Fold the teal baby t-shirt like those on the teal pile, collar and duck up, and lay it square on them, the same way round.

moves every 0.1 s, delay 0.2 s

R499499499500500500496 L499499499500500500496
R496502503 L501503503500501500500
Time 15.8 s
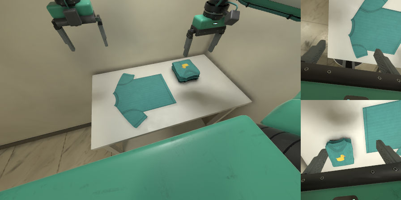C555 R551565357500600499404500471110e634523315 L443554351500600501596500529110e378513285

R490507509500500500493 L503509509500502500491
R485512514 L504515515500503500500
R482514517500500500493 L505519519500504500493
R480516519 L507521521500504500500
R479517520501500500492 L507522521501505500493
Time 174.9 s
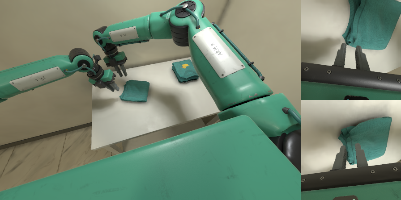C555 R461612371524595482596474492020e532534349 L453611346530594513595471492021e363558282

hold
L500499499
hold
hold
hold
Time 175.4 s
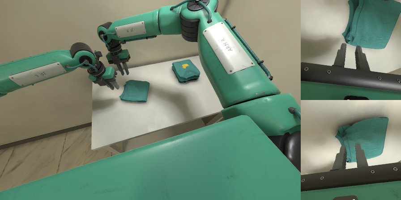C555 R463609371519597482597479492020e538532350 L454608346525596513597476492021e365555284

R507498501501500501504 L496497497499500502503
R514498502502500502506 L491494494499499503500
R519498503502500503500 L487492491499499503500
R521498503502500503500 L485492490498499503500
R522498504503500503500 L483491489498499504500
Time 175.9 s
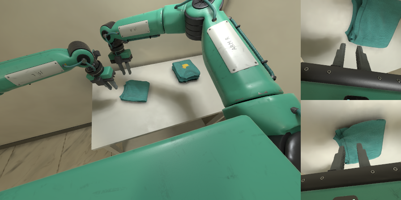C555 R467609372518597484598481492026e542531350 L451606345523597513597478494024e364554283

R524499504503499503504 L482490488498499504500e493490490
R525500501502499502500 L481490487498499504500e490490487
R525501500502500502500 L479489486497499503503e489492485
R523501497503500503500 L478489486498498504500
R522505494503500503505 L479491485498498504500
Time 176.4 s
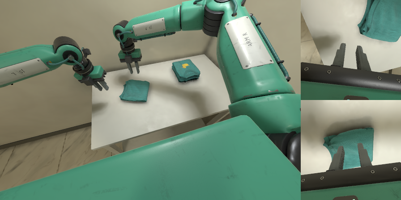C555 R479609374513598489599486491030e556529351 L441602339516598509599484496024e360550277

R520505491503500503500 L480490485497499504500
R517508486502500503500 L480490485497499504500
R513510483502500503500 L481491485498499504500
R511511481502500503504 L483492485498499504500
R509511479502499503500 L484492486498499504500
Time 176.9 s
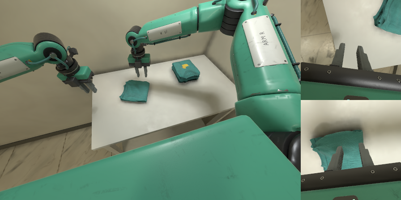C555 R489613369507600493599492491035e570527351 L430597331509599505600491499027e354547269

R508511479503499502500 L485493486498499504503
R506510480503500502500 L487494487498498504500
R505509481502500503505 L488494489498498503500
R504509483502500503500e505501499 L490495491498499503500
R504508486502500502500e503500499 L492496492498499503500
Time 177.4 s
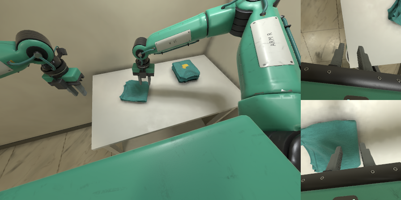C555 R493619359503600498600497491045e577528350 L422594324503600502600497502030e351545262

R502503492e501500500 L496497495e501495499
R501500496
hold
hold
R503503500500500500493
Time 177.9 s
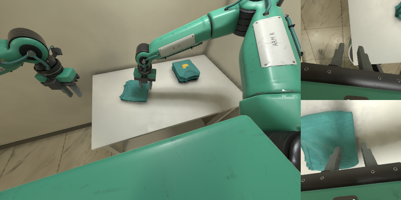C555 R494621355500600500600500491044e579527350 L419592322500600500600500503030e350542260

R505506500500501500500
R505507500
R504507500500501501500
R502507500
R502507499
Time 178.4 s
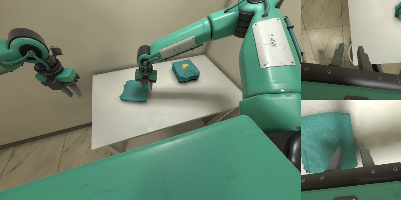C555 R495624355500600500599500490037e580529350 L419592322500600500600500503030e350542260

R501507499
R501507499
R500507499
R500507500500500500500
R500507500
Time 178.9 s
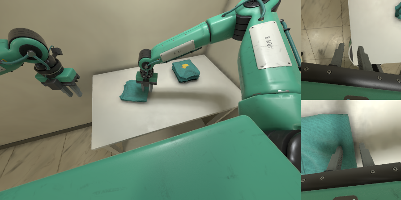C555 R496628355499600500599501490037e580531350 L419592322500600500600500503030e350542260

R501506499
R501504499
hold
hold
hold
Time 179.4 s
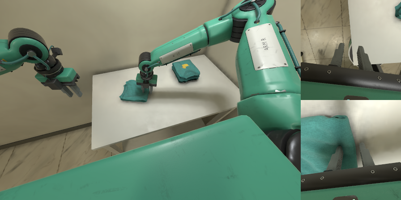C555 R495631355499600500599501490037e579533351 L419592322500600500600500503030e350542260

hold
hold
R501501499
R501502499
hold
hold
R501502499
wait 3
R501502499500500499496
R500502500
R499502500500500499494 L500499499
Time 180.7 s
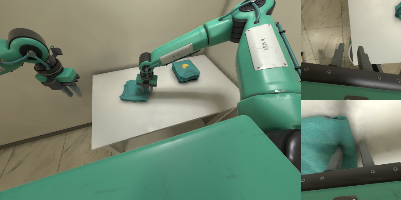C555 R495631355499600500599501490037e579533351 L419592322500600500600500503030e350542260

R498502500
R498502499500500500495
R498502499
R498502499499500500495
R497502500
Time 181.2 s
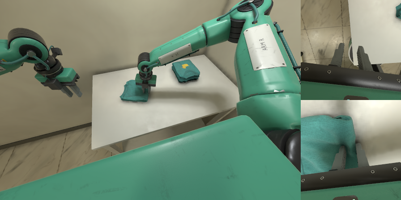C555 R494631355499600500599501490023e578533351 L419592322500600500600500503030e350543260

R498502499500500499494
R498502499
R498502499500500500496
R497502499
R497502499
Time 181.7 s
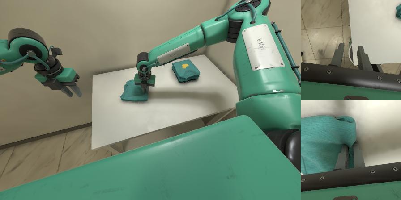C555 R493631355500600500599500489009e577533352 L419592322500600500600500503030e350542260

hold
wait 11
R500501499
R500502499500500499500
hold
R500501499
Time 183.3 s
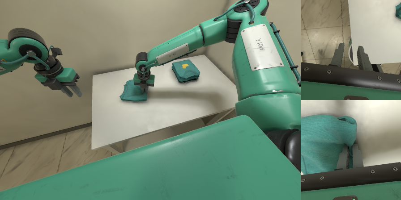C555 R492631355499600500599501489008e576534352 L419592322500600500600500503030e350542260

hold
R500501499
R500498499
R499494499
R498491499500500500495
R498489499
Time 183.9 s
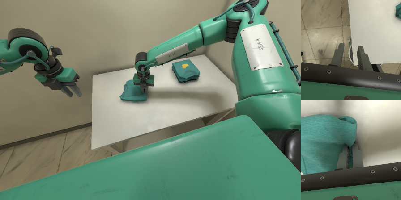C555 R492631355500600500599500489008e575533352 L419592322500600500600500503030e350542260

R498487500
R498486500
R497485500
R497484499
R496483499
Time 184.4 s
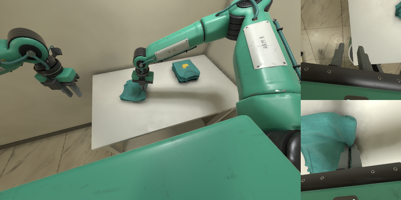C555 R491625355501600500599499490004e575531351 L419592322500600500600500503030e350542259

R496482500
R495481500
R494479500
R493478500
R493478500
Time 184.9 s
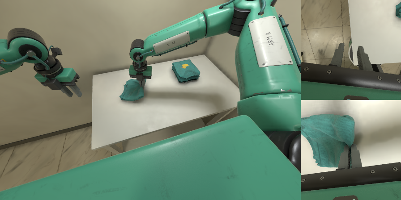C555 R488617356500600500599500489004e575527350 L419592322500600500600500503030e350542259

R494478499e494489497
R494479500
R495479500
R496479500
R498479499
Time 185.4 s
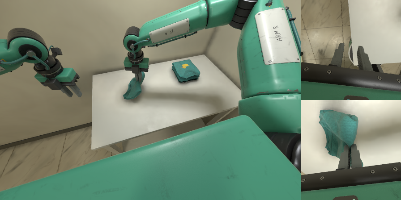C555 R484605356501600500599499490004e573521349 L419592322500600500600500503030e350542259

R500481499
R501482499
R501483499
R502485499
R502486499
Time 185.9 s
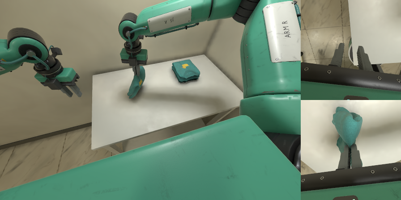C555 R483595356501600500599499490004e573517347 L419592322500600500600500503030e350542259

R503486499
R503487499
R503489499
R502491499
hold
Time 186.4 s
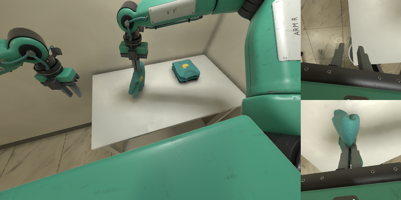C555 R484588356501600500599499490004e575514345 L419592322500600500600500503030e350542259

R501498499
R501499499
hold
hold
hold
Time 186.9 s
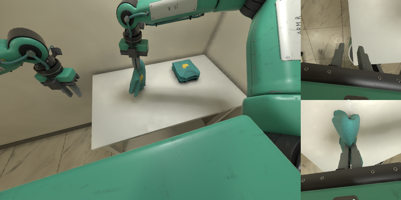C555 R484586356501600500599499490004e575513345 L419592322500600500600500503030e350542259

hold
hold
hold
hold
hold
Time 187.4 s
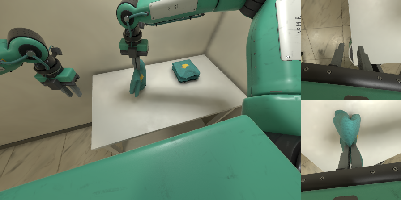C555 R484586356501600500599499490004e575513345 L419592322500600500600500503030e350542259

hold
hold
hold
hold
hold
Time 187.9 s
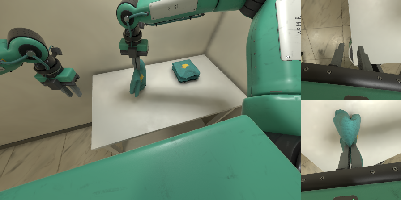C555 R484586356501600500599499490004e575513345 L419592322500600500600500503030e350542259

hold
hold
hold
hold
hold
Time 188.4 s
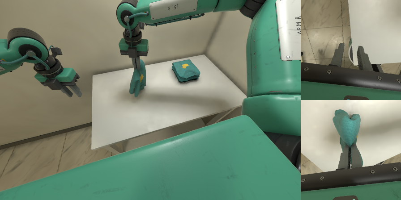C555 R484586356501600500599499490004e575513345 L419592322500600500600500503030e350542259

hold
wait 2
R505498500500502500500
R508497500500505500500
R511496500499506500500
R511496501499506499500
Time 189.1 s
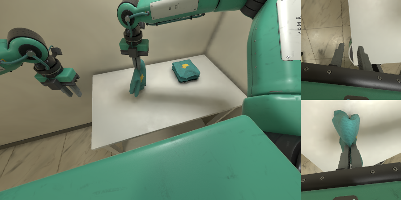C555 R485586356501600500599499488004e576513345 L419592322500600500600500503030e350542259

R512496501499506499500
R512496501500506499500e508496497
R513496501500506499500e509496496
R514495501499506500500e510499497
R515495501499507500500e512500497
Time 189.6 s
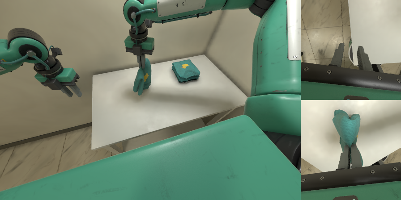C555 R491584357502600499597498476004e581511343 L419592322500600500600500503030e350542259

R516495501499507499500
R517496501499507499500 L501500499
R518495501499507499500
R519495501500507499500
R519495501500507499500
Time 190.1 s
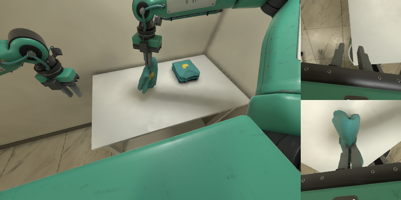C555 R499582358503600497594496465004e587511341 L419592322500600500600500503030e350543259

R520495502499507499500
R521496502499507499500
R521496501499507499500
R522496501500507499500
R523496501500507499500
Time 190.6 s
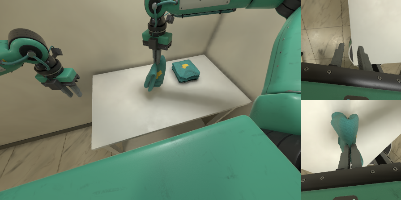C555 R509580360504600495588494453004e596511338 L419592322500600500600500503030e350543259

R524496501499507499500
R525497501499507499500e517501491
R526497501499507499500
R526497501499507499500
R526498501499508499500
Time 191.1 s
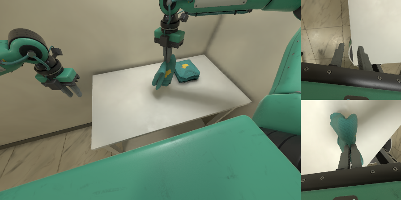C555 R521579361505600493581492443004e605512334 L419592322500600500600500503030e350543259

R526499502500508499500
R526499502500507499500
R525499501499507499500
R524499501499507499500
R524499501499507499500e513504491
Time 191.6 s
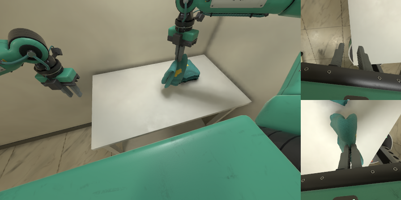C555 R535578363505600492573490432004e616515328 L419592322500600500600500503030e350543259

R523500501499508499500e514504490
R522500502500508499500e512505492
R521500502500507499500e511506493
R520500502499507499500e510506493
R519501502499507499500e509506494
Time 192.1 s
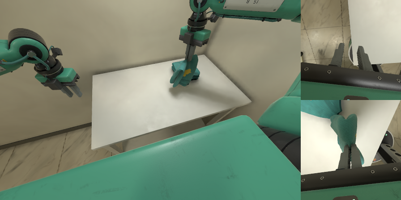C555 R547579364505599489563488423004e624518323 L419592322500600500600500503030e350543260

R518501503499507499500
R517501502500507499500
R516501502500507499500
R515501502500506499500
R514501502499507499500
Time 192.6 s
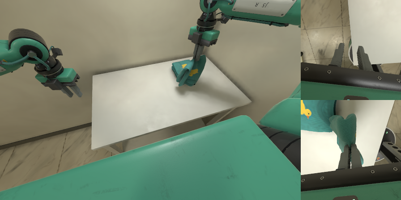C555 R558580366505599487551486415004e631523318 L419592322500600500600500503030e350543260

R514501502499507499500
R513501502499506499500
R512501502500506499500
R511500502500506499500
R510500501499506499500
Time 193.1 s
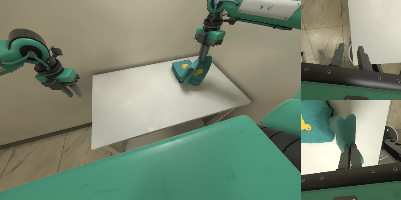C555 R564581368505599485542484411004e634525316 L419592322500600500600500503030e350543260

R510500501499506499500
R509500501500506499500
R508500501500506499500
R507500501500506499500
R504500500
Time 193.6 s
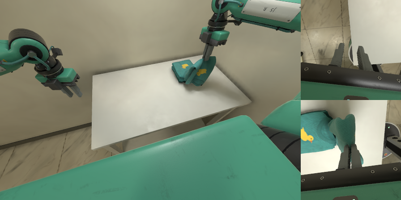C555 R570581369505599484531483407004e636527314 L419592322500600500600500503030e350543260

R501499499500501500500
hold
hold
R500499499
hold
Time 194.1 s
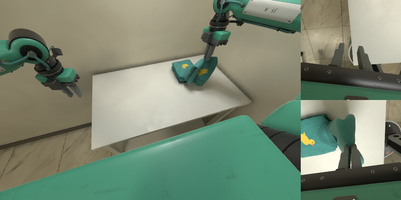C555 R571582369505598483528483405004e636528314 L419592322500600500600500503030e350543260

R499499499
hold
hold
hold
hold
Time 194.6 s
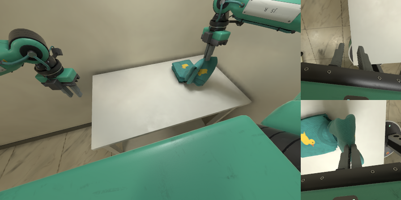C555 R571582369505598483528483405004e636528314 L419592322500600500600500503030e350543260

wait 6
R500500498e497495501
R500502498e498497501
R499504499
R499505499499500500500
R500505499
R500505499
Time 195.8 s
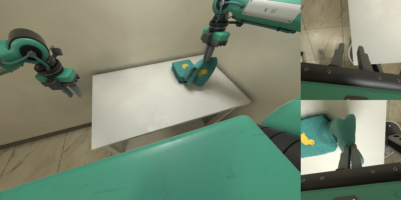C555 R571583369505599483528483405004e636527314 L419592322500600500600500503030e350543260

R499505500
R499505501
R499505503499501500500
R498506504
R498505506e494504509
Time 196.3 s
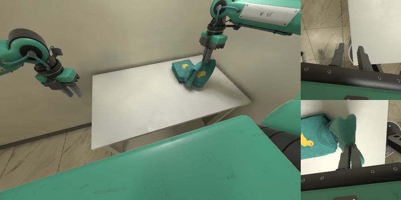C555 R571586370505598483528482406004e636528315 L419592322500600500600500503030e350543260

R498504507500500499500e494507510
R497504509e492504511
R496503511e490499511
R496503512500500500500e489497511
R496503513e488495511
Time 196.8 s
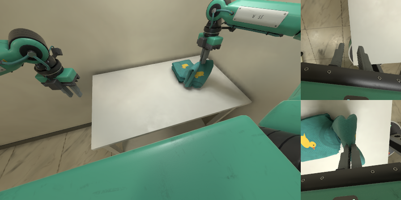C555 R569589374506598481527480406004e633529318 L419592322500600500600500503030e350543260

R496503513499500500500e487496512
R495503513
R495505513
R496505513
R497505511
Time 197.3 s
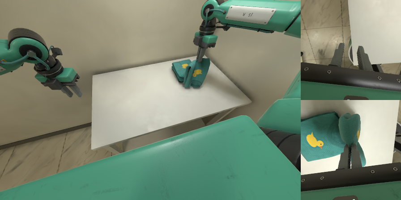C555 R567591381506598480527479406004e628528324 L419592322500600500600500503030e350542260

R497505510
R497505509500500499500
R497505509
R497504508
R497504507499501500500
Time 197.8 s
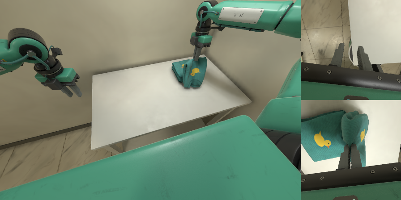C555 R565595387506598480527479406004e623528328 L419592322500600500600500503030e350542259

R498504506
R498503505500500500500
R499501503
hold
hold
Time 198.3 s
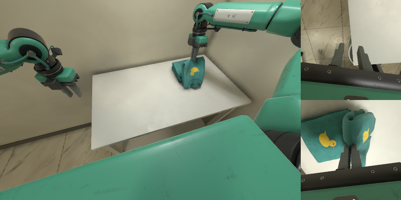C555 R564598391506597478527477406004e619528331 L419592322500600500600500503030e350542259

hold
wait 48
R499500501
R499501504
R498502505
R498503506
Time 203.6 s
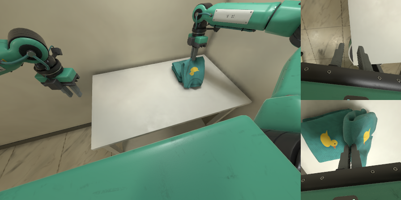C555 R564598393506597479527478406004e619529332 L419592322500600500600500503030e350542259

R498503507
R498504508
R497505509
R497505510
R497505510501500500500
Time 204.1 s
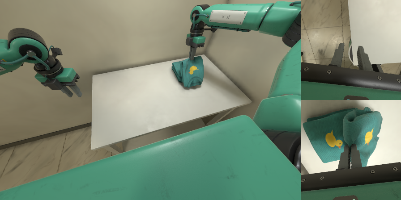C555 R563600397506597478527478406004e616529334 L419592322500600500600500503030e350542259

R498505510
R498506510
R497505509
R497505509
R497506509501500500500
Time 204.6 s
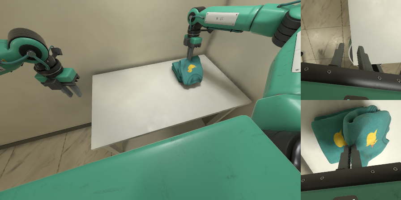C555 R561604403506598479527478406004e611531338 L419592322500600500600500503030e350542259

R497505509
R498505508
R498504507
R498504506
R498503505
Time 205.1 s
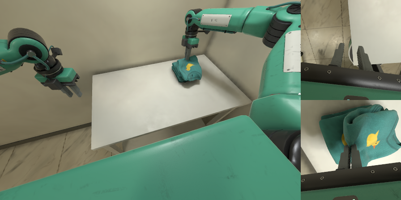C555 R560608407506598479527479406004e607533341 L419592322500600500600500503030e350542259

R499502504
R499501502
hold
hold
hold
